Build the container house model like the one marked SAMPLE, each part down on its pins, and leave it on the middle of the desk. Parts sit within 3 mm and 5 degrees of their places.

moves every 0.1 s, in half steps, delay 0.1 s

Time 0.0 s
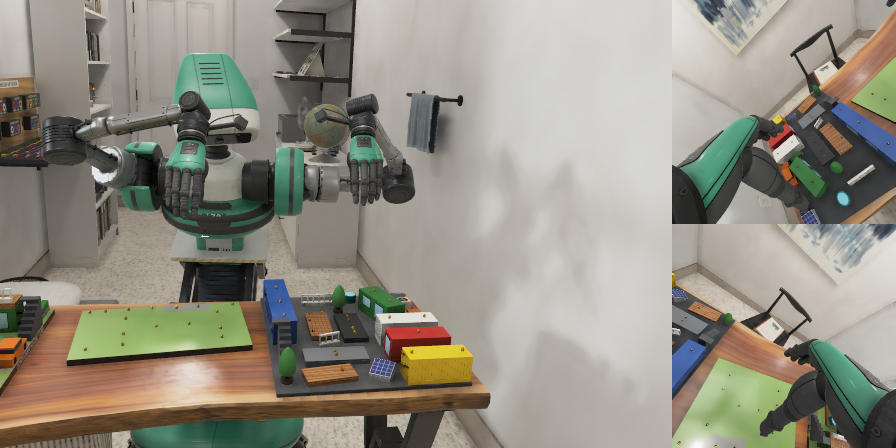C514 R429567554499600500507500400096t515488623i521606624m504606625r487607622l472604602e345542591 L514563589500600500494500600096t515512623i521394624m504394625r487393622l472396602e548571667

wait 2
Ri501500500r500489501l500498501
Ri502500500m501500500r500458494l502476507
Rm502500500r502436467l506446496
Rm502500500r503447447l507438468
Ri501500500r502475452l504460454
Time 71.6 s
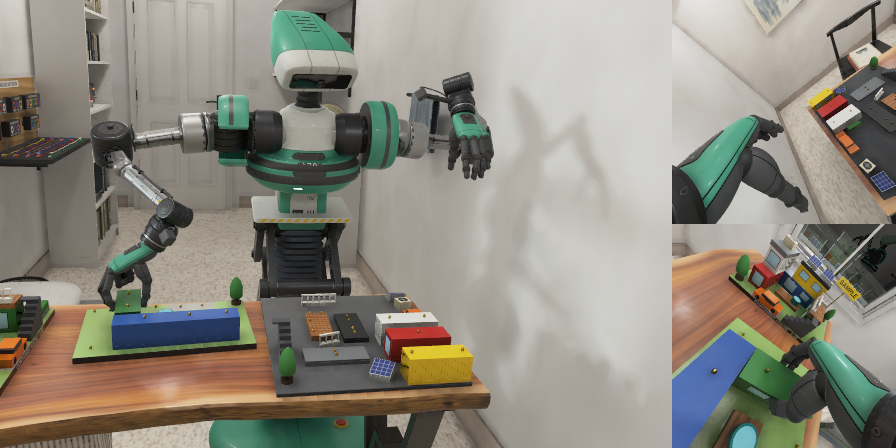C514 R392623551501600498405500470046t514515624i523576625m506576625r489543555l478542551e362546619 L576548600500600499483501599096t515512623i521394624m504394625r487393622l472396602e607543689

R500508500
R500506500
hold
hold
hold
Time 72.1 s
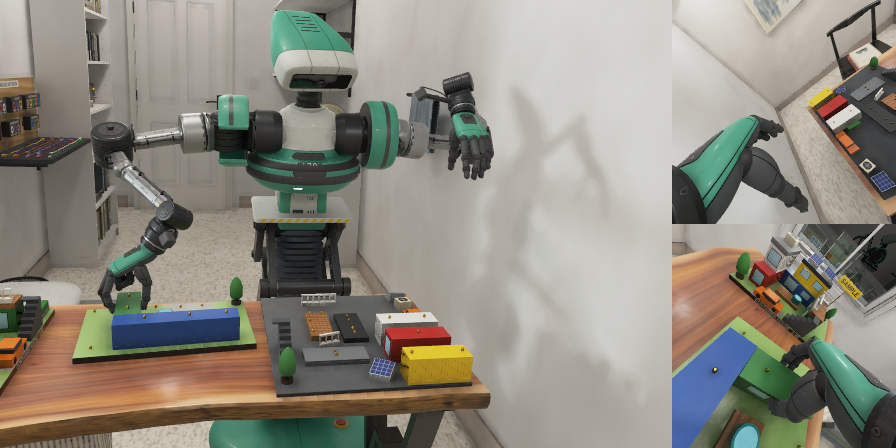C514 R392624551501600498405501470047t514515625i524576625m506577625r489543555l478542551e362547619 L576548600500600499483501599096t515512623i521394624m504394625r487393622l472396602e607543689

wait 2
Rt501514498i500493499m500493498
R500500500500500500500t500504500i500498500m500498500
Rt500499500i500501500m500501500
Rt500499500i500501500m500501500
Rt500498500i500502500m500502500
R500496500t500498500i500502500m500502500
R500482500t500496500i500505500m500505500r500499502l500499501
R503466500t500497500i500504500r500498504l500498504
R511452500500498500500t501499500r500498507l501498506
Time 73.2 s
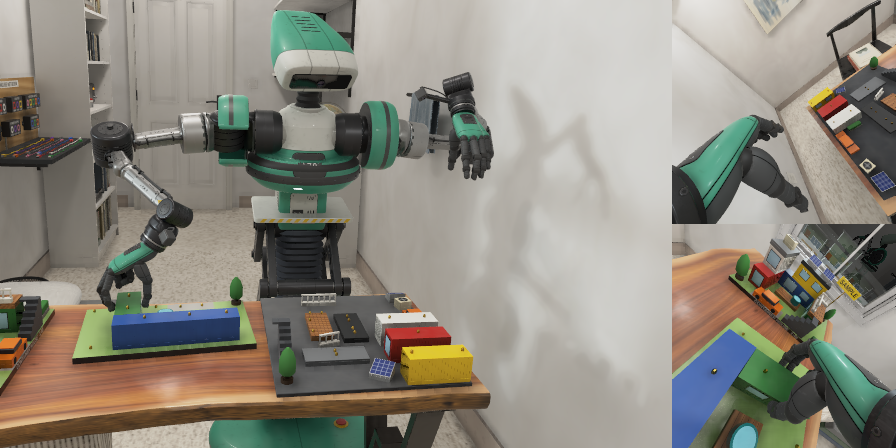C514 R393622551501600498405501470055t514511625i524581625m506581625r490542556l478541551e362547619 L576548600500600499483500599096t515512623i521394624m504394625r487393622l472396602e607543689

R521444498500494500500t501500500r500500505l501500504
R551452493500486500500i500501500r500500503l501500502e508490483
R579468489501478499500r500500502l500500502
R601484488503472500500r500500502
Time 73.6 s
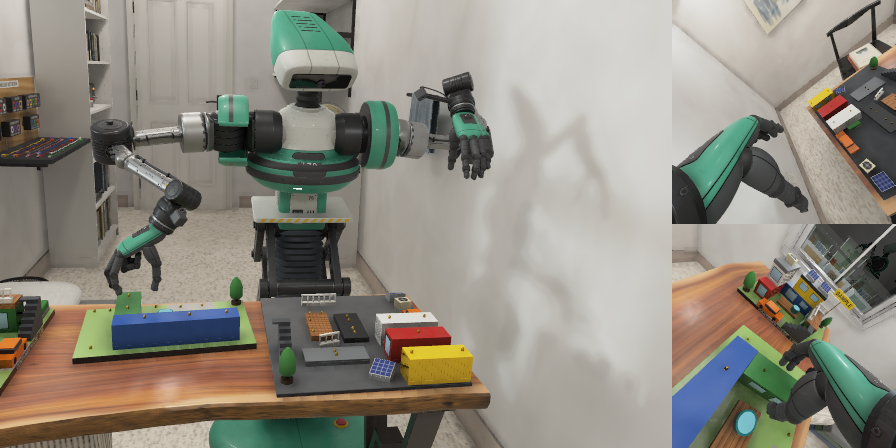C514 R400612550501600498407501464058t515510625i524583625m506583625r490541562l478540556e362545619 L576548600500600499483501599096t515512623i521394624m504394625r487393622l472396602e607543689

R611494486501470501500
R616498485500470500500r500500502l501500502
R616498485499470499500e552512439
R616500487500468497500e557508441
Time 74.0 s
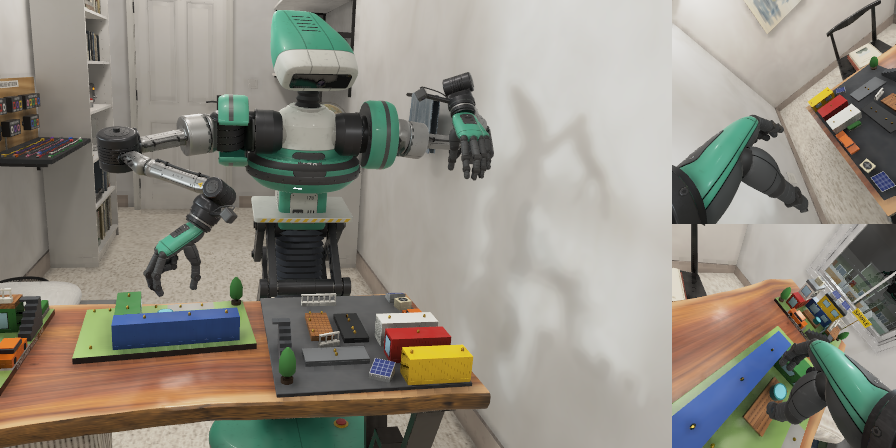C514 R423611547501600499417501445058t515510625i524583625m506583625r490541564l478540558e370547607 L576548600500600499483500599096t515512623i521394624m504394625r487393622l472396602e607543689

R616500487501468499500r500499501l500499501
R616498485500470500500
R616498485500470500500
R617498486500468497500e572506455
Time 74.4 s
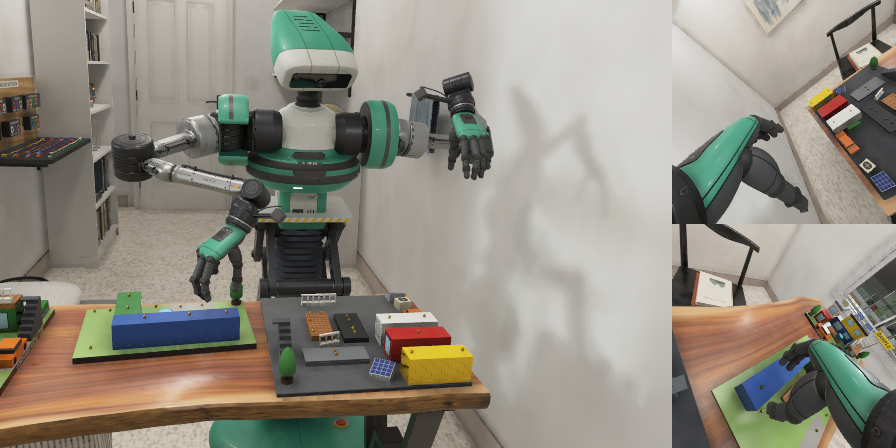C514 R447610544501600500431501428058t515510625i524583625m506583625r490540566l478539560e383550595 L576548600500600499483501599096t515512623i521394624m504394625r487393622l472396602e607543689

R616498487500468497500e574502459
R614498486500468500500e578502463
R614500486500470500500e580504468
R614500486500470497500e581504475
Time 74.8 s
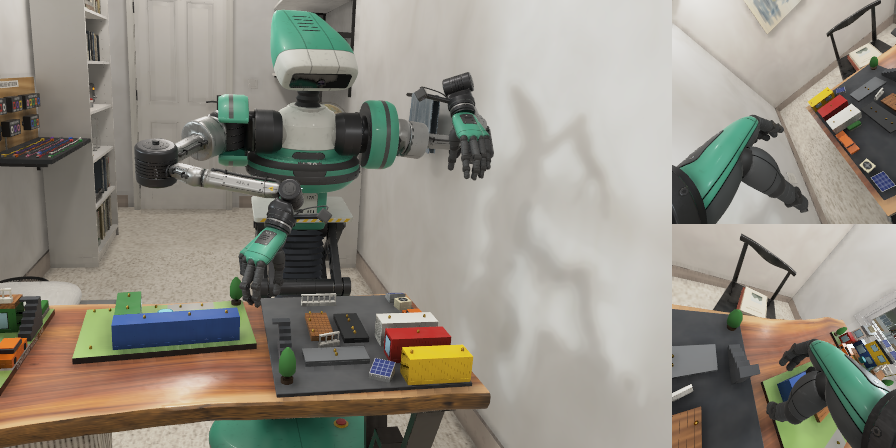C514 R472610541501600501449501414058t515510625i524583625m506583625r490540566l478539560e399551586 L576548600500600499483501599096t515512623i521394624m504394625r487393622l472396602e607543689

R614502486500468497500e581504480
R616500485499468499500e583502484
R616504487499468499500e587502488
R614504486500470497500e588502494
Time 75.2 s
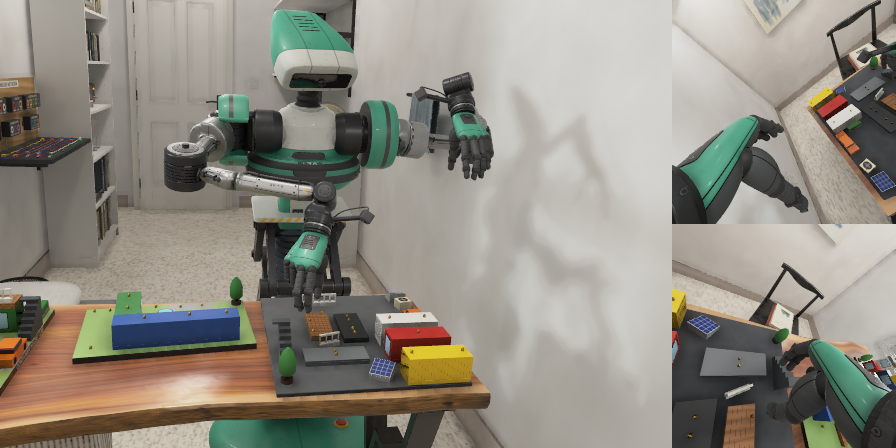C514 R496611538501600501470502405058t515510625i524583625m506583625r490540566l478539560e417552581 L576548600500600499483500599096t515512623i521394624m504394625r487393622l472396602e607543689

R616504485500470497500e589502501
R616504485500468497500e589502507
R614504486499468499500e591502514
R611506486499470499500e593502521
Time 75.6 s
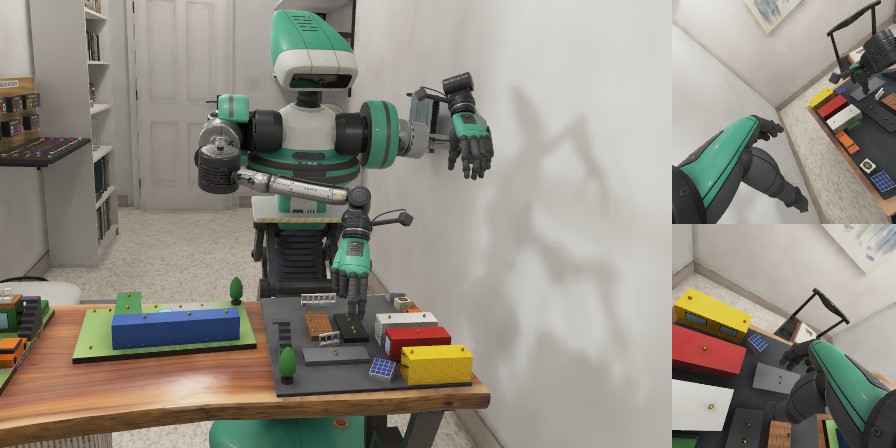C514 R520612535501600503492503400058t515510625i524583625m506583625r490540566l478539560e436552581 L576548600500600499483501599096t515512623i521394624m504394625r487393622l472396602e607543689

R608508486500472497500e596504529
R597508487500474497500
R582510489499478499500
R558522491499484499500
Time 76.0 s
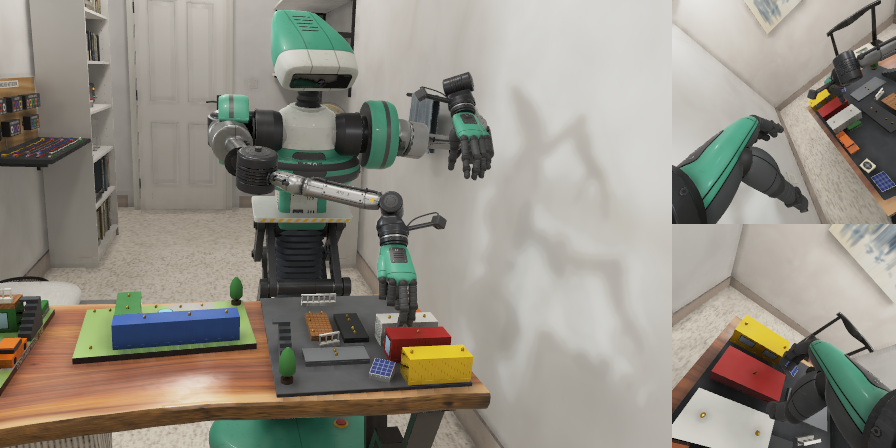C514 R542613533501600503512503401058t515510625i524583625m506583625r490540566l478539560e456552587 L576548600500600499483501599096t515512623i521394624m504394625r487393622l472396602e607543689

R538532494499490499500
R518530495499494499500
R507524496
hold
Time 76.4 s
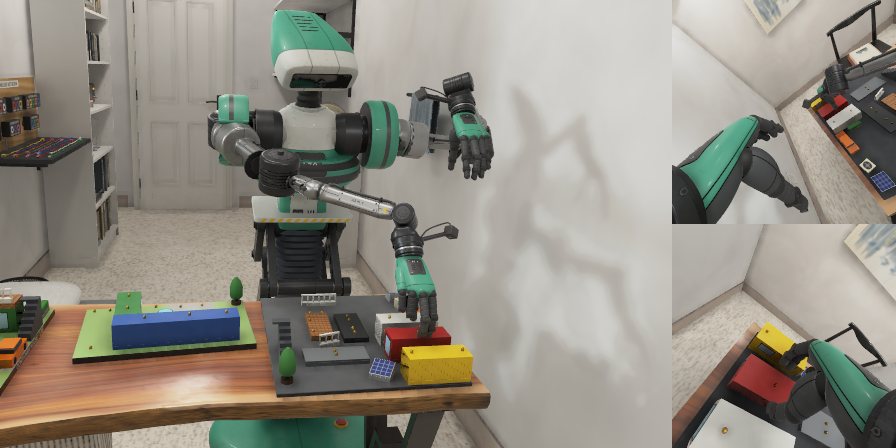C514 R549619532501600503520503402058t515510625i524583625m506583625r490540566l478539560e468555594 L576548600500600499483501599096t515512623i521394624m504394625r487393622l472396602e607543689

R499504499
hold
hold
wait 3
R499508501496500499500
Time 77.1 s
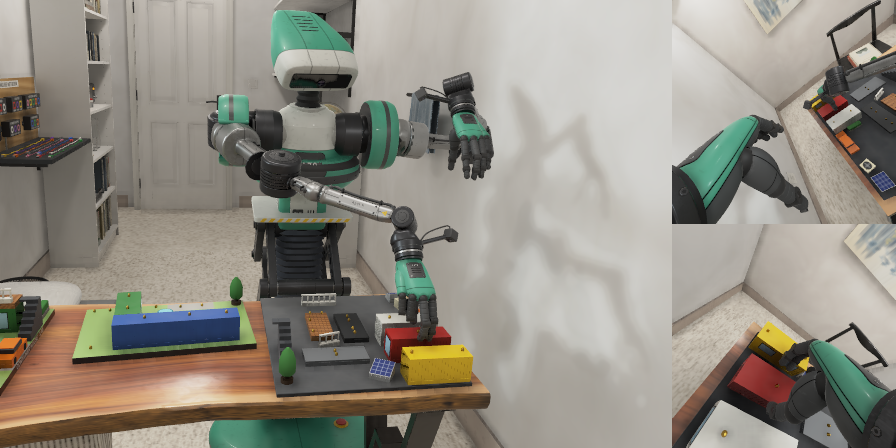C514 R549620532501600503519502402058t515510625i524583625m506583625r490540566l478539560e469555595 L576548600500600499483501599096t515512623i521394624m504394625r487393622l472396602e607543689

R499516504
R499522504497498500500
R500518503
R500514500
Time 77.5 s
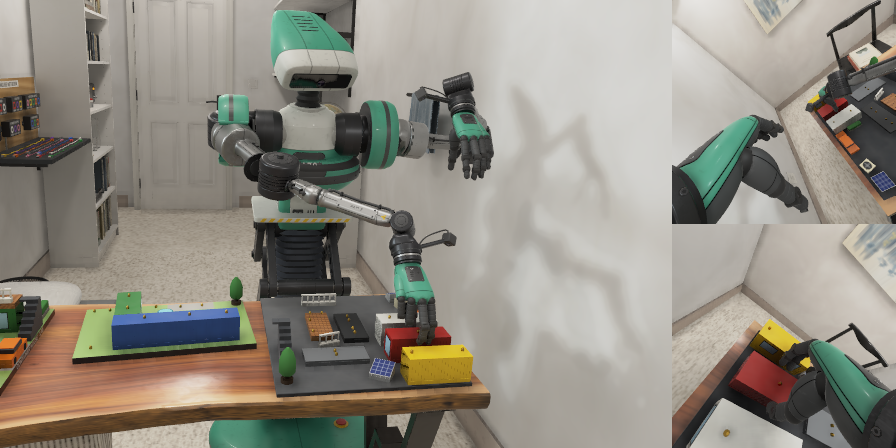C514 R549623532502600500520500402058t515510625i524583625m506583625r490540566l478539560e468557595 L576548600500600499483501599096t515512623i521394624m504394625r487393622l472396602e607543689

R499510499
R500506500
hold
hold
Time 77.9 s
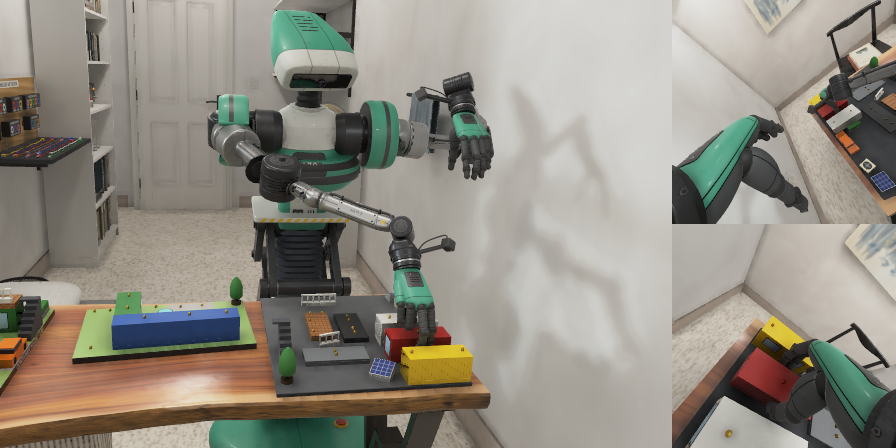C514 R549625532502600500520500402058t515510625i524583625m506583625r490540566l478539560e469558596 L576548600500600499483501599096t515512623i521394624m504394625r487393622l472396602e607543689

Rt500503500i500497500m500497500
Rt500505500i500495500m500495500
Ri500495500m500495500
Rt500504500i500495500m500495500
Rt500499500i500495500m500495500
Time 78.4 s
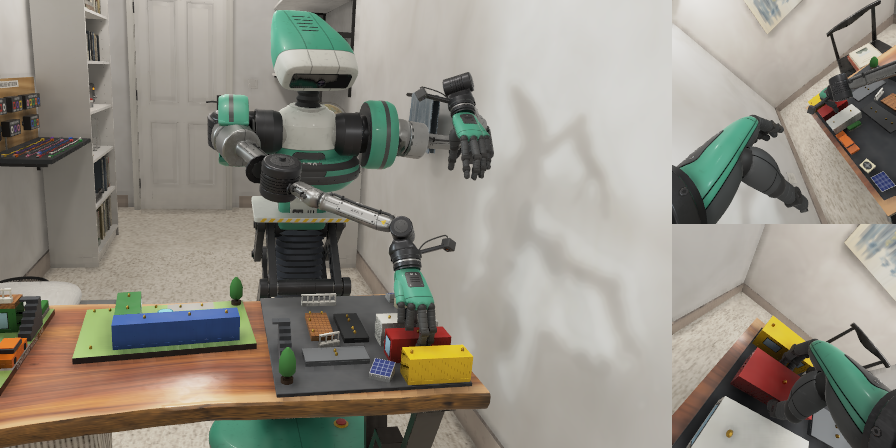C514 R549625532502600500520500402051t515513625i524579625m506579625r490540566l478539560e469558596 L576548600500600499483501599096t515512623i521394624m504394625r487393622l472396602e607543689

Ri500495500m500499500
Rt500506499i500498500m500498499l501500499
R499500501t501516498i499496499m500496498r500500497l501501497
R499498501t501522497i499494499m500492498
R499486499t501520497i499492499r500500497
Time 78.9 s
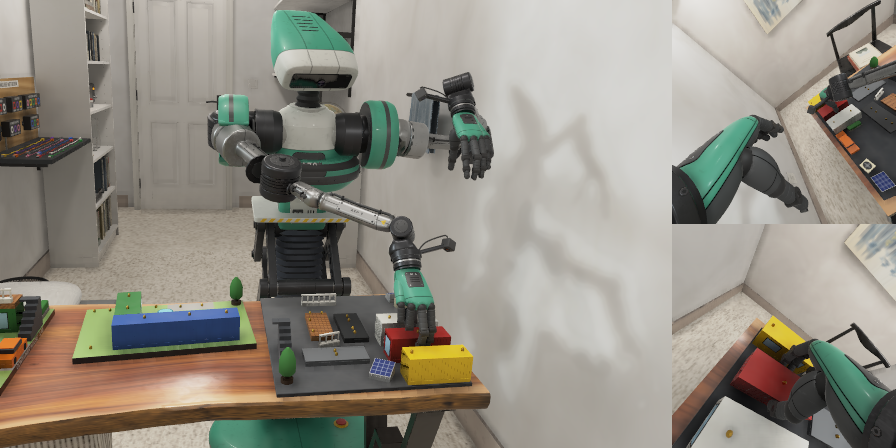C514 R549625532502600500520500402047t515514624i524576625m506576625r490540565l479539559e469558596 L576548600500600499483501599096t515512623i521394624m504394625r487393622l472396602e607543689

R499468499499502499500t501520497i499490499m500489498r500500497l501501498
R493446502499504499500i499489498l501501498
R483430506500506500500r500500497l500500498e463466466
R462422511500514500500i499490498r500500497l500500498e446460458
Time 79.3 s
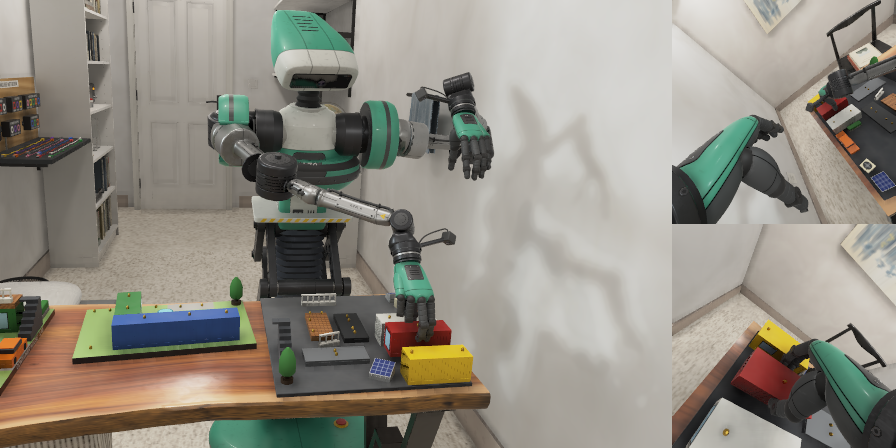C514 R549619532502600500519499402046t515516625i524576626m506576625r490540561l479540556e466556593 L576548600500600499483500599096t515512623i521394624m504394625r487393622l472396602e607543689

R440424518500524500500e433464457
R419446525501532501500r500501497l500501498e424478462
R406472530501536501500e422488469
R401490530501538501500
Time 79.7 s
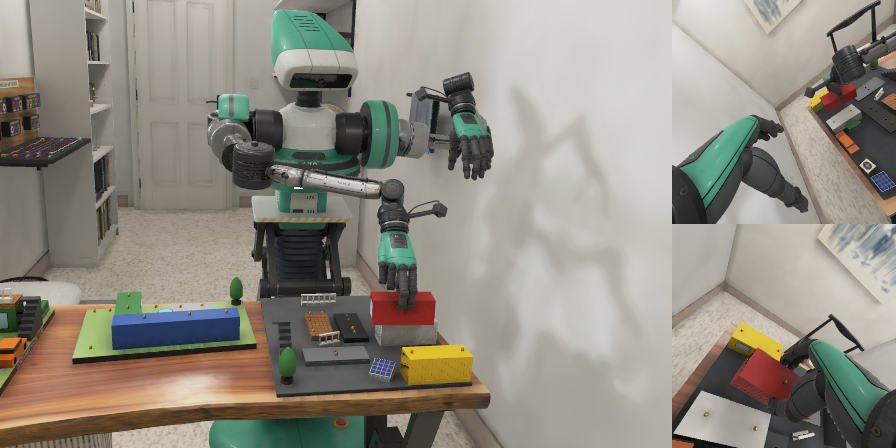C514 R537605536502600499504499400046t515515625i524576625m507576625r490541559l478540553e452549584 L576548600500600499483501599096t515512623i521394624m504394625r487393622l472396602e607543689

R401494530500538503500r500501498l500501498
R401498533500540503500
R401498533501540501500e435504491
R401496530501540501500e433504495
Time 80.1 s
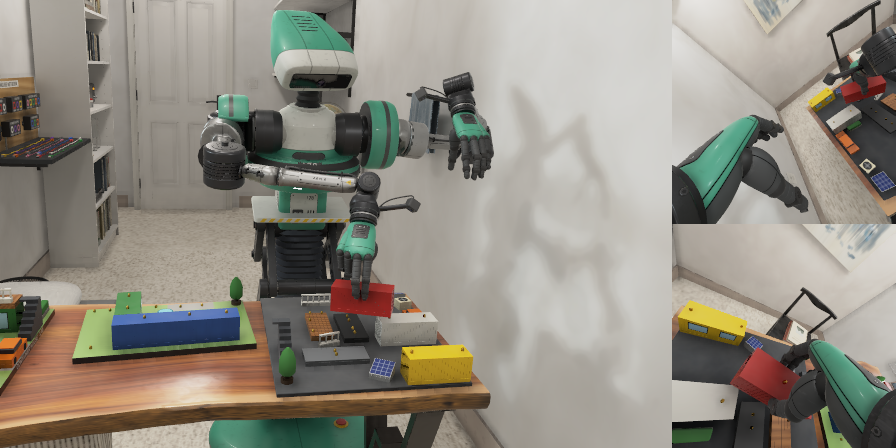C514 R517604542502600498476498403046t515515625i524576625m507576625r490542556l478542551e437550581 L576548600500600499483500599096t515512623i521394624m504394625r487393622l472396602e607543689

R399496529501540501500e436504498
R399496532501540501500e436502501
R401498533501538501500e439482501
R402498532501538501500e441462502
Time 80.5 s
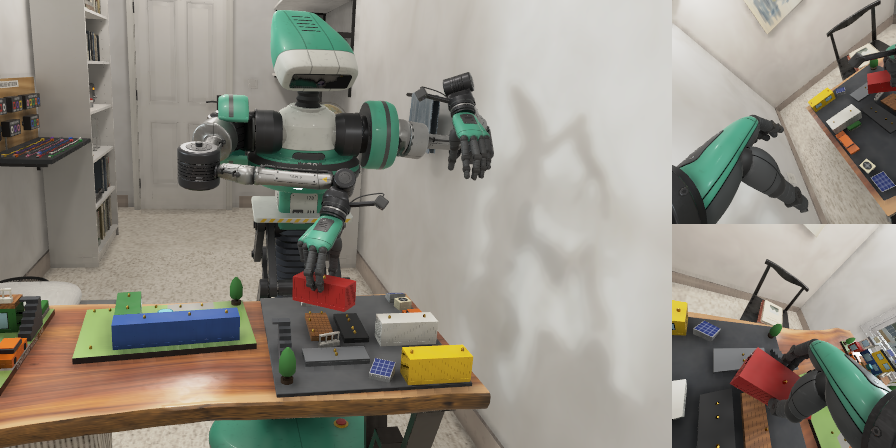C514 R496603548502600498450499413046t515515625i524576625m507576625r490542556l478542551e423551580 L576548600500600499483500599096t515512623i521394624m504394625r487393622l472396602e607543689

R401496530501540501500e442446503
R399498532501540501500e442442506
R401498530501540501500e444442510
R401498530501540501500e447442516
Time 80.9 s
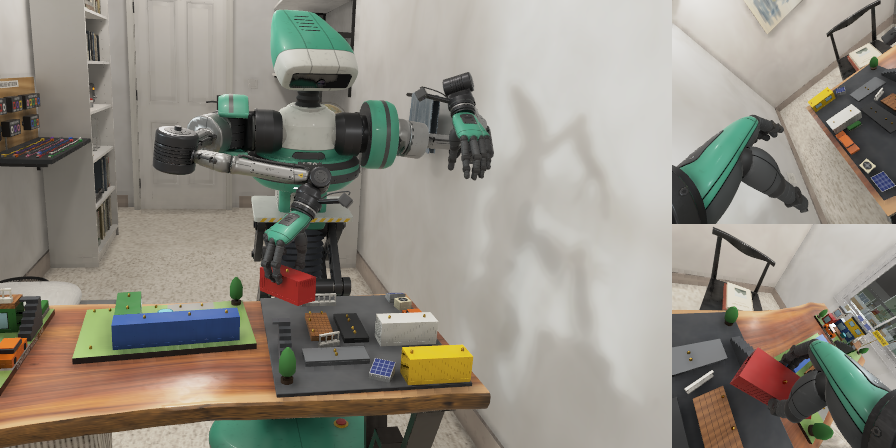C514 R476603555501600497429499430046t515515625i524576625m507576625r490542556l478542551e410541581 L576548600500600499483500599096t515512623i521394624m504394625r487393622l472396602e607543689

R401498530501540501500e444444522
R402500532501540501500e441464525
R405502532501538501500e437490529
R417510527501534501500e444508527
